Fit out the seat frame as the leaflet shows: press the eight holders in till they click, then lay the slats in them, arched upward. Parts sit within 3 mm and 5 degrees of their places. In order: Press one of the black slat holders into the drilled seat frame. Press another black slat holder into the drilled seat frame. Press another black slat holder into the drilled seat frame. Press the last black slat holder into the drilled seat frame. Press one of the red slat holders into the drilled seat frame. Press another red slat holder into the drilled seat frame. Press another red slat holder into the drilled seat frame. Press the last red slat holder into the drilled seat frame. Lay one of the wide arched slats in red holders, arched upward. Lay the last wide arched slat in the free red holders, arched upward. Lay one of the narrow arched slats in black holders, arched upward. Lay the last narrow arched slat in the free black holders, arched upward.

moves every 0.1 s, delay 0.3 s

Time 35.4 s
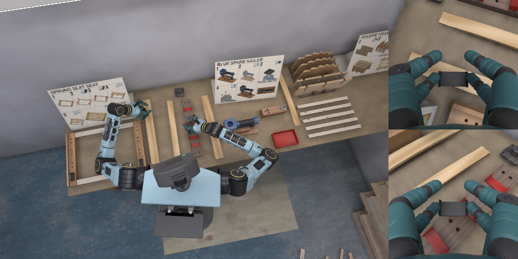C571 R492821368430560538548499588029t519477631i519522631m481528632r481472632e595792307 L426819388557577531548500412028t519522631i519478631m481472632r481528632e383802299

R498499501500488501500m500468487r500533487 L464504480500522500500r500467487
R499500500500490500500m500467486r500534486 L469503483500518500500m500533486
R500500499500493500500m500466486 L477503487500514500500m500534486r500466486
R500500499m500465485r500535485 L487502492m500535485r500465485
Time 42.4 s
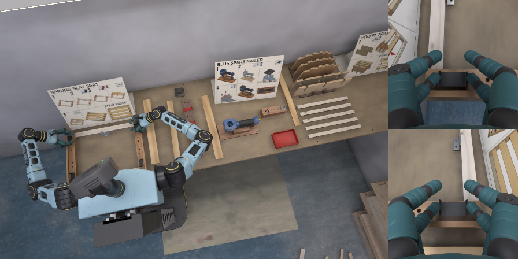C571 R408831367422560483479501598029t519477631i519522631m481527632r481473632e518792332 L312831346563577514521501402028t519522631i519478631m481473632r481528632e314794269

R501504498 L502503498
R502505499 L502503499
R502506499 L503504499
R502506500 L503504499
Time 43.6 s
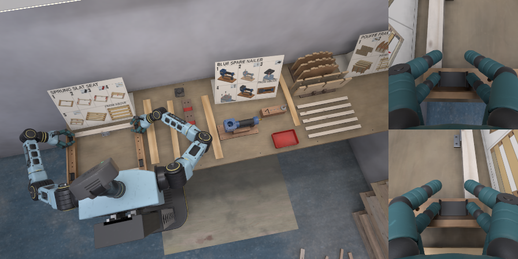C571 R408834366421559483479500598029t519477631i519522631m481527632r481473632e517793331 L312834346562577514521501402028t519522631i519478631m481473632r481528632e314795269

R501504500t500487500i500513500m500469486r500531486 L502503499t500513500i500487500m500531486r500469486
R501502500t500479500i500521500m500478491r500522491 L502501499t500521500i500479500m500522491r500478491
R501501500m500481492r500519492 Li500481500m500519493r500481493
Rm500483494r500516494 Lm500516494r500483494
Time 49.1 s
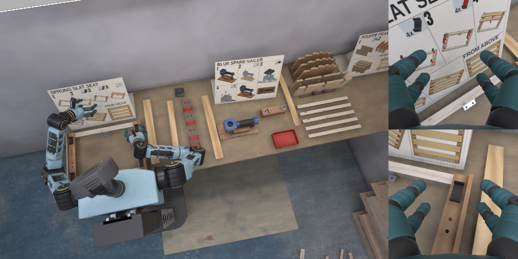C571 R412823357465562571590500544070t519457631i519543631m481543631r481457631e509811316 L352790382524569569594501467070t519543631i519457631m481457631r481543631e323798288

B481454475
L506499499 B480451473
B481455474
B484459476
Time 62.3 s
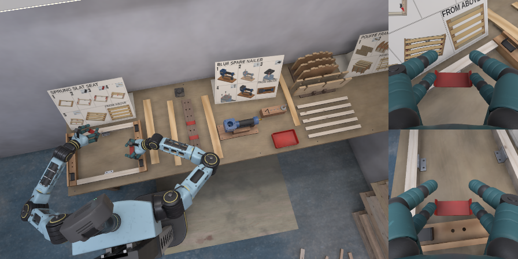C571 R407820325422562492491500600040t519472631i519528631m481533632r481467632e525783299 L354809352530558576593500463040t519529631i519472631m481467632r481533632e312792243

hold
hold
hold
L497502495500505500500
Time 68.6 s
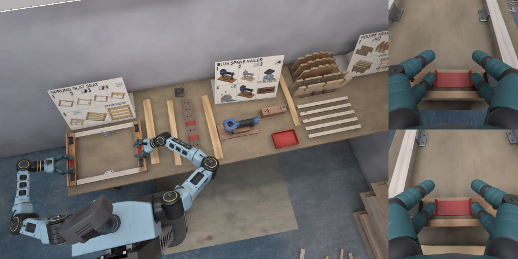C571 R416834329422560483480501598053t519465631i519534631m481533632r481466631e525788296 L318834308582554517521500402054t519535631i519466631m481466632r481534632e307787230

Rm500479494r500521494 Lm500521494r500479494
Rm500481495r500520495 Lm500519495r500480495
Rm500482496r500518496 Lm500517496r500482496
Rm500484496r500516496 Lm500515497r500483497
Rm500485497r500514497 Lm500514497r500485497
Rm500487497r500513497 Lm500512498r500487497
Rm500489498r500511498 Lm500510498r500488498
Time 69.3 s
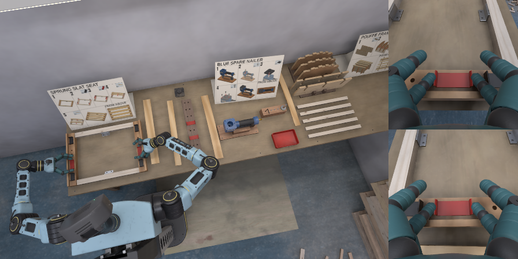C571 R416834329422560483480502598070t519457631i519543631m481535631r481466631e526788296 L318834308582554517521500402070t519543631i519457631m481466631r481535631e307787230

Rm500491498r500509498 Lm500509499r500490498
Rm500492499r500508499 Lm500507499r500492499
Rm500494499r500506499 Lm500505499r500493499
Rm500495500r500504500 Lm500504500r500495500
Rm500497500r500503500 Lm500502500r500496500
Rm500499500r500501500 Lm500501500r500498500
Rm500500501r500499500 Lm500499500r500499500
Rm500501500r500498500 Lm500498500r500501500
Rm500502500r500497500 Lm500496500r500502500
Rm500504500r500495500 Lm500495500r500504500
Rm500506500r500494500 Lm500494500r500505500
Rm500506500r500495500 Lr500506500
R502498500 L502496498m500497500
R502489500 L502487498
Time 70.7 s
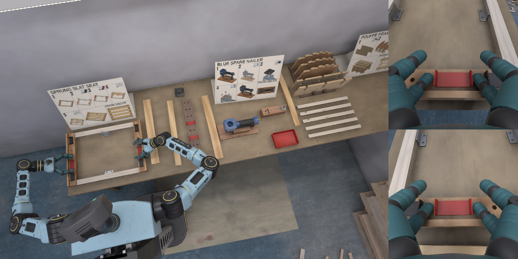C571 R416834329422560483480502598070t519457631i519543631m481538631r481461631e526788296 L318834308582554517521500402070t519543631i519457631m481460631r481538631e307787230

R499480498500502500500 L506478499500501501500
R493474494500506500500 L517473502500504501500
R486476490500511500500 L530474505500509502500
R479483487500516500500 L545479508500513502500
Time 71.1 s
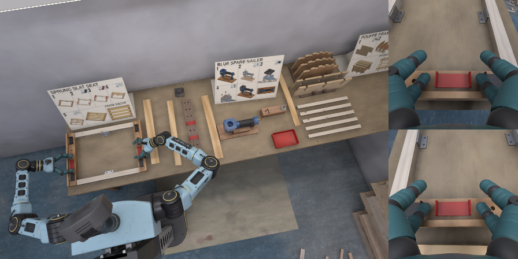C571 R416831329422560483480502598070t519457631i519543631m481543631r481457631e526787296 L318832308582554517520500402070t519543631i519457631m481457631r481543631e306786230

R475491484501519499500 L554485510500517502500
R473495482501520500500e476506517 L558490511499518502500
R472497481501520500500 L559492512500519502500
R472498482500521500500 L560493512500520503500e514510536
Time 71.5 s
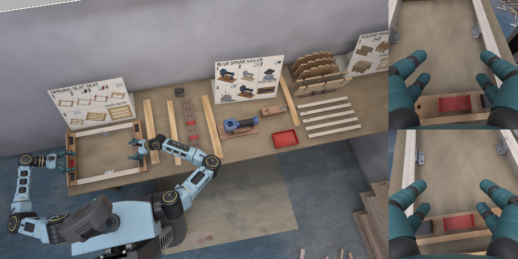C571 R410824325421562495495502600070t519457631i519543631m481543631r481457631e527784297 L329823310582556508509500400070t519543631i519457631m481457631r481543631e306785231

R472500483500521500500 L560493511500520503500
R473500484501522500500 L558493511500519503500
R476501485501520500500 L553494510501517502500
R480501488500517501500 L543495508501514501500
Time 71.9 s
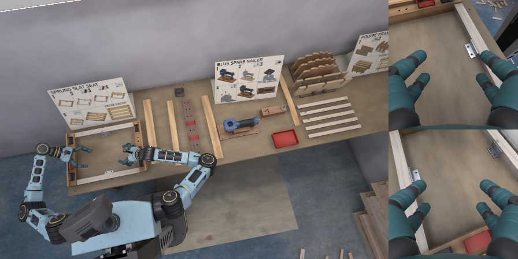C571 R399823319423563515520501598070t519457631i519543631m481543631r481457631e523787299 L350820314580559487485500401070t519543631i519457631m481457631r481543631e311790243

R487501491500513500500 L531496506501511501500
R494502495 L517498503
hold
L503501499
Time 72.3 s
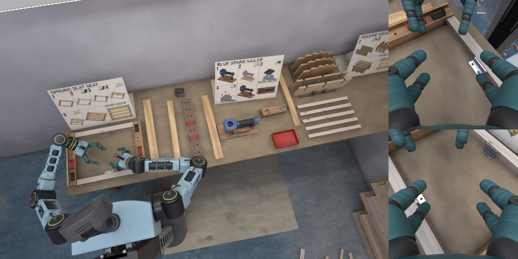C571 R390822315428562532541500591070t519457631i519543631m481543631r481457631e511799298 L367818317574561472465500406070t519543631i519457631m481457631r481543631e319793257

hold
R502501500
B501500498
B503499492
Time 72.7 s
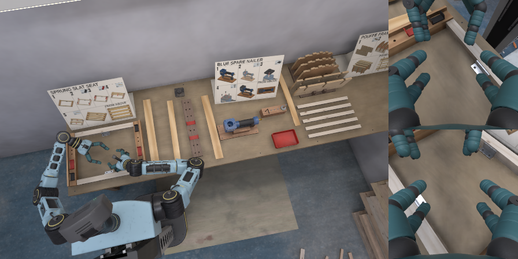C571 R388823314430563535545500589070t519457631i519543631m481543631r481457631e508802297 L370817318573561469461500408070t519543631i519457631m481457631r481543631e321793261

B507498483
B511496472
B515494461
B518493452
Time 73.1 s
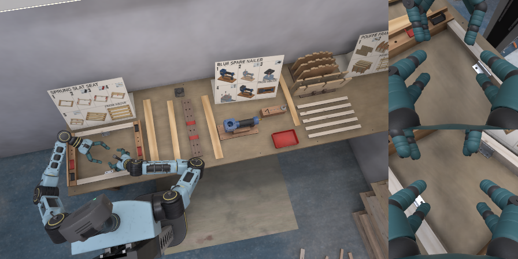C571 R390822315431563536546500589070t519457631i519543631m481543631r481457631e508802297 L371817319572561468460500408070t519543631i519457631m481457631r481543631e322793263

B522492445
B524490438
B526489431
B528489426
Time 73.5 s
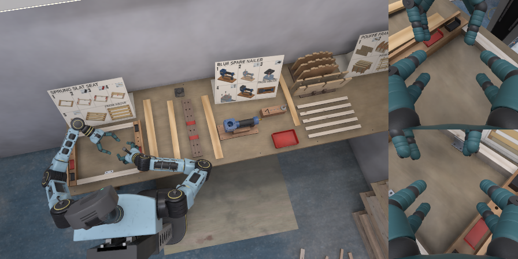C571 R404822327436563545557500582070t519457631i519543631m481543631r481457631e517802294 L386818334568561459449500414070t519543631i519457631m481457631r481543631e328793281

B530488424
B530488422
B530487420
B530485420
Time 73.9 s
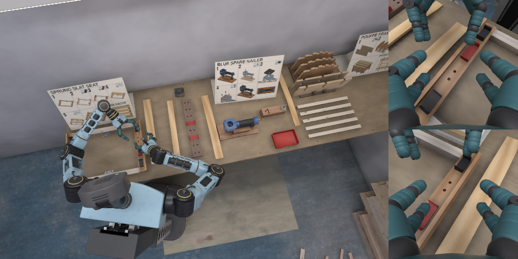C571 R429822343447563557573500568070t519457631i519543631m481543631r481457631e533802286 L413818353558561446431500427070t519543631i519457631m481457631r481543631e345793313

B529487425
B527489430
B525491436
B522492443
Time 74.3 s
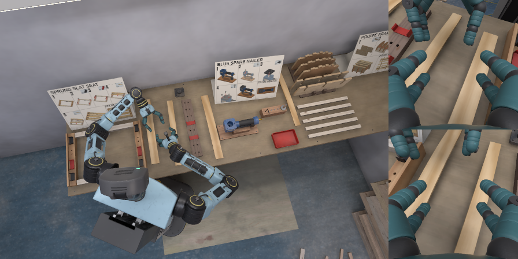C571 R462822352462562569587500549070t519457631i519543631m481543631r481457631e547802276 L448817365543562434416500446070t519543631i519457631m481457631r481543631e372793344

B518493451
B515495459
B512496468
B508497479
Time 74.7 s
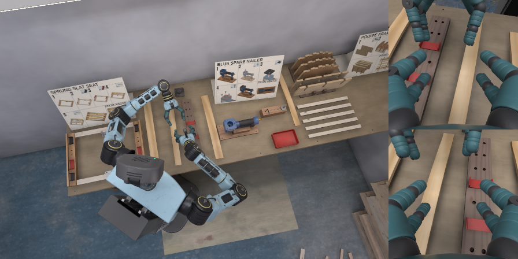C571 R488822355476562574595500531070t519457631i519543631m481543631r481457631e558802264 L477817371530561427407500463070t519543631i519457631m481457631r481543631e400793365

B504499490
hold
hold
hold
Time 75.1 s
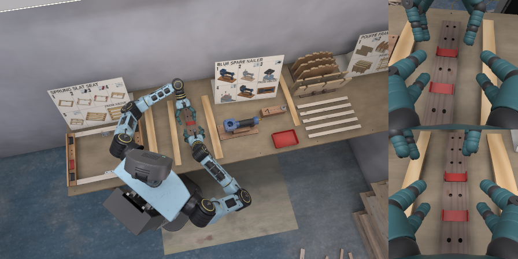C571 R500822355482562576597500523070t519457631i519543631m481543631r481457631e562802256 L491817372523561424404500471070t519543631i519457631m481457631r481543631e416793373

hold
hold
hold
hold
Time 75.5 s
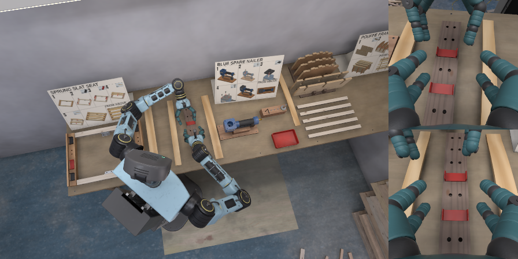C571 R499822355482562576597500523070t519457631i519543631m481543631r481457631e562802256 L490817372523561425404500471070t519543631i519457631m481457631r481543631e417793374

R502503500 L502503501
R503510499500501500500 L506513503499502500500
R504519498 L511525506499504500500
R504529498500502500500 L516537509498506500500
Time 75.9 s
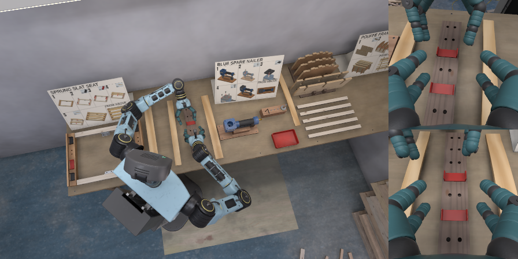C571 R500822355482562576597500523070t519457631i519543631m481543631r481457631e562802256 L490817372523561425404500471070t519543631i519457631m481457631r481543631e417793374

R503534498 L517544510498506500500
R502533499 L513543508499504500500
R502527499e491508501 L508537505500502500500
R501517500e493505504 L504524503501501500500
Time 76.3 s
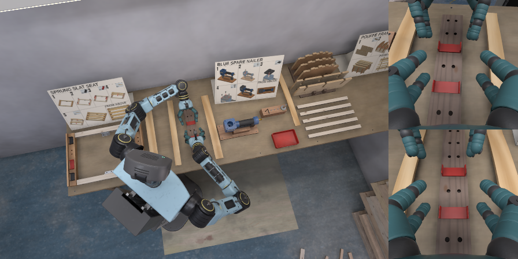C571 R500829355484562576598500521070t519457631i519543631m481543631r481457631e561804254 L494826374519560422403500476070t519543631i519457631m481457631r481543631e422794373

Re495504506
hold
R502502500
hold
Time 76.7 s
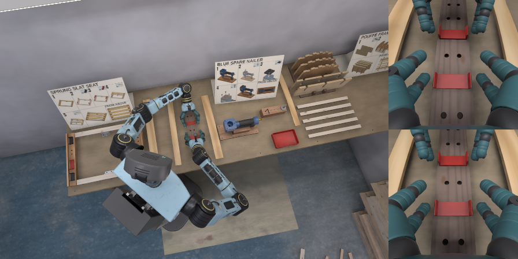C571 R500837354484562577598500521070t519457631i519543631m481543631r481457631e559806252 L496837375517559421402500479070t519543631i519457631m481457631r481543631e431795371

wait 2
R502502501 L502502502
R502502502 L504503503
L504503504
hold
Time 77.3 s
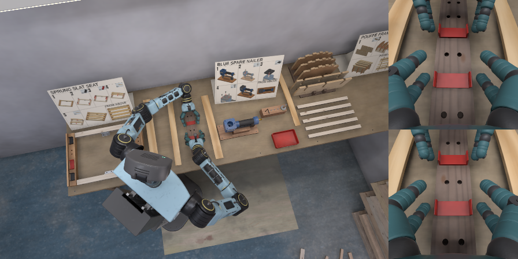C571 R500837354484562577598500521070t519457631i519543631m481543631r481457631e559806252 L496837375517559421402500479070t519543631i519457631m481457631r481543631e431795371

hold
hold
Rt500507500i500492500m500493500r500507500 Lt500493500i500507500m500507500r500493500
Rt500512500i500488500m500488500r500512500 Lt500488500i500512500m500512500r500488500
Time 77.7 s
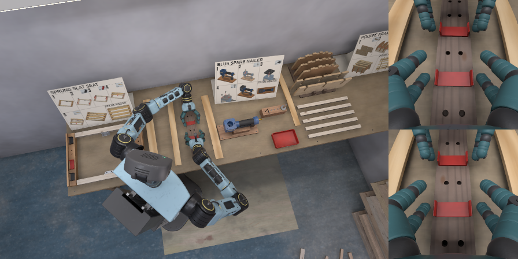C571 R501837355484562577598500521070t519457631i519543631m481543631r481457631e559806252 L496838376517559421402500479070t519543631i519457631m481457631r481543631e432795371

Rt500511500i500488500m500488500r500512500 Lt500488500i500512500m500512500r500488500
Rt500501500i500497500m500498500r500502500 Lt500497500i500505500m500505500r500495500
Rt500506498i500488498m500487498r500513498 Lt500491498i500517497m500518497r500482497
Rt500516496i500475493m500472493r500528493 Lt500481494i500530490m500533490r500467490
Rt500526491i500462484m500458484r500542484 Lt500476491i500537484m500542483r500458483
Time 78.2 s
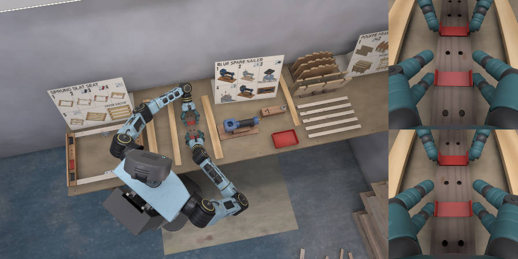C571 R501837355484562577598500521049t519468631i519533631m481535631r481465631e559806252 L496838376517559421402500479048t519532631i519467631m481465631r481536631e432795371

Rt500519493i500471487 Lt500486495i500522490m500538486r500461486
R502500500t500489504i500518506m500494500r500505500 L502500501t500514505i500478507m500506500r500493500
R502492500m500493500r500506500 L502491501t500517507
R503482500m500492500r500508500 L503481500500499500500m500508500r500491500
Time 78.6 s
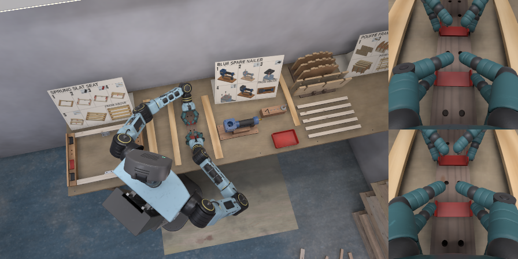C571 R501837355484562577598500521001t519487625i519504622m481534631r481467631e559806252 L496838376517559421402500479000t519512624i519498621m481467631r481534631e432795371

R506472499500498501500m500490499r500510499 L503470495500497500500t500505501i500489503m500510499r500489499
R511469496500494501500m500489499r500511499e514483508 L504464488500495500500m500511499r500488499
R520473493500489500500t500499500m500488499r500512499 L503463477499490500500m500512499r500487499
R526481490500486500500m500487498r500513498 L502466469499486500500m500514498r500486498
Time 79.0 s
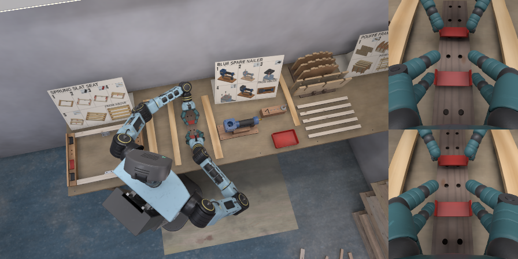C571 R501833355484562577598500521037t519473631i519526631m481535632r481465632e560806252 L496833376517560422402500478037t519527631i519474630m481465632r481535632e431794372

R526487490500486500500m500486498r500515498 L500472470499486500500m500515498r500485498
R521491492500489501500m500485498r500516498 L499479476498489500500m500516497r500484497e460500497
R513496496500493501500m500484497r500517497 L500489487498493500500m500517497r500483497e472498498
Rm500483497r500518497 L501496495m500518497r500482497
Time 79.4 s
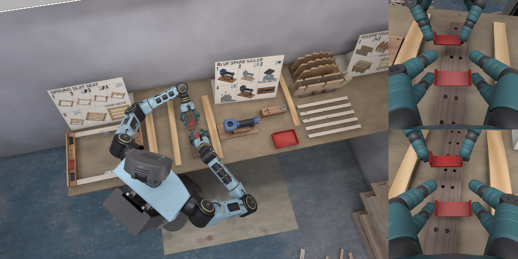C571 R507824352474562574594499533041t519471631i519528631m481534632r481465632e568797250 L497820367527560425406500466041t519529631i519471631m481465632r481534632e421796372

R504502501m500482496r500518496 Lm500519496r500481496
Rm500481496r500519496 Lm500520496r500480496
Rm500480496r500520496 Lm500521496r500479495
Rm500479495r500521495 Lm500522495
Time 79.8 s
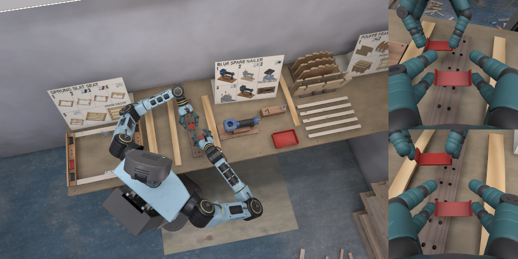C571 R511821350468562572591500540041t519471631i519528631m481534632r481466632e572791246 L497815363533560427409500458041t519529631i519471631m481466632r481534632e413796371

Rm500478495r500522495 Lm500523495r500478495 B500500502
Rm500477494r500523494 Lm500524494r500477494 B498502509
Rm500476494r500524494 Lm500525494r500476494 B495505519
Rm500475494r500525494 Lm500526493r500475493 B493507530
Rm500474493r500526493 Lm500527493r500474493 B491509540
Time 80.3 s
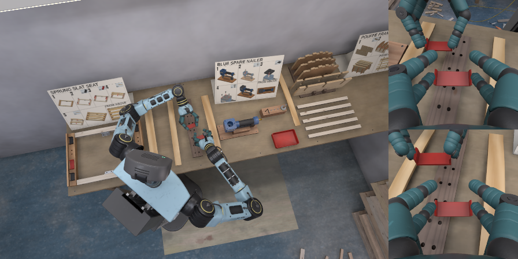C571 R511821350468562572591500541041t519471631i519528631m481534632r481466632e572791246 L496815363534559427409500458041t519529631i519471631m481466632r481534632e413796371

Rm500473493r500527493 Lm500528493 B488511549
Rm500472492r500528492 Lm500529492r500473492 B486513557
Rm500471492 Lm500530492r500472492 B485515564
Rr500529491 Lm500531491r500471491 B483516569
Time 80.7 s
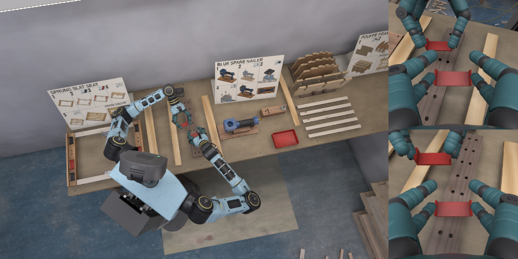C571 R499821354462562569587500548041t519471631i519528631m481534632r481466632e569791256 L484815365540559430413500450041t519529631i519471631m481466632r481533632e400796366

Rm500470491r500530491 Lm500532491r500470491 B482517574
Rm500469490r500531490 Lm500533490r500470490 B481517577
Rm500468490r500532490 Lr500469490 B481517578
Rm500467489r500532489 Lm500534489r500468489 B481517578
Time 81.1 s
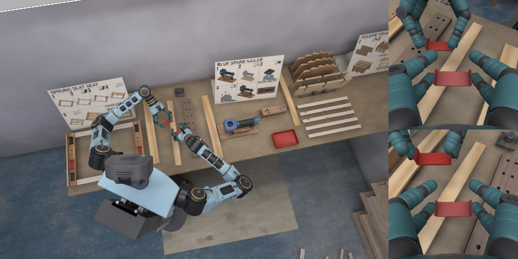C571 R472822359450562560577500564041t519471631i519528631m481534632r481466632e560791276 L455815367552559439424499435041t519529631i519471631m481466632r481533632e373796352

Rm500466489r500533489 Lm500535488 B482517576
Rr500534488 Lm500536488r500467488 B483516573
Rm500465488r500535488 Lm500537487r500466488 B484515569
Rm500464487r500535487 Lm500537487r500465488 B484514563
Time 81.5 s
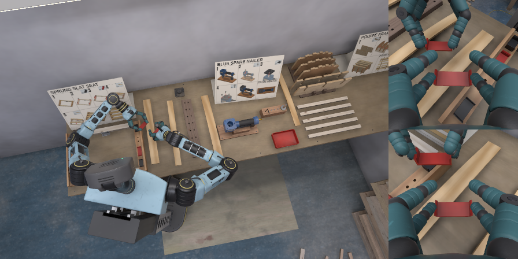C571 R438822359437562546559500581041t519471631i519528631m481534632r481467632e544791297 L419816363566559453442499419041t519529631i519471631m481466632r481533632e344796327

Rm500463487r500536487 Lm500538486r500464487 B486513555
Rm500462486r500537486 Lm500539486 B489511547
Lm500540485r500463486 B492509538
Rm500461485r500538485 Lr500462486 B494506528
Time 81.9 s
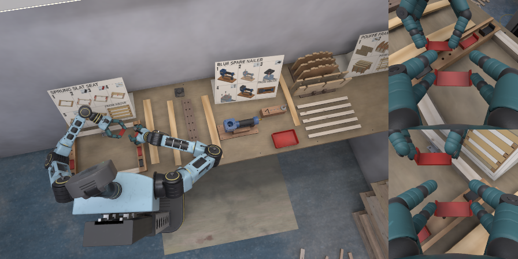C571 R410821350428562532541500591041t519471631i519528631m481534632r481467632e528790312 L391815350574559468460500408041t519529631i519471631m481466632r481533631e323796300

Rm500460485r500539485 Lm500541484 B496504517
Lm500542484r500461485 B498502507
Rm500459484r500540485 Lr500460485
Rr500540484 Lm500543483
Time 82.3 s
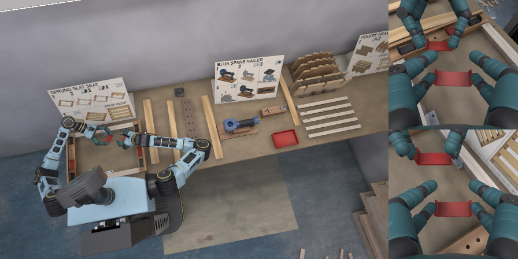C571 R393822344425562523530500596041t519471631i519528631m481534632r481467632e516790320 L375816341577559477472500404041t519529631i519471631m481466632r481533631e314796284

Rm500458484r500541484 Lr500459484
Rm500457483
Rr500542484 Lr500458484
Rr500542483
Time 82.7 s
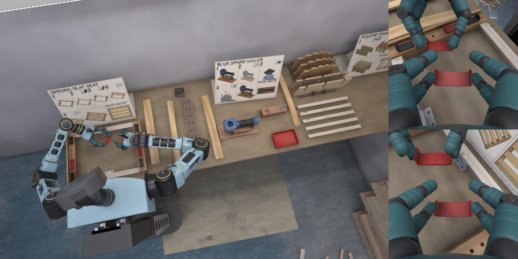C571 R392822343425562522528500596041t519471631i519528631m481534632r481467632e515790320 L374816340578559478473499404041t519529631i519471631m481466632r481533631e313796282

Rr500543483 Lr500457483
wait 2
R505500500500497500500 L490502496500496500500
R508501501500493500500 L477504493500491500500
R512502503500489500500 L461507489500486500500
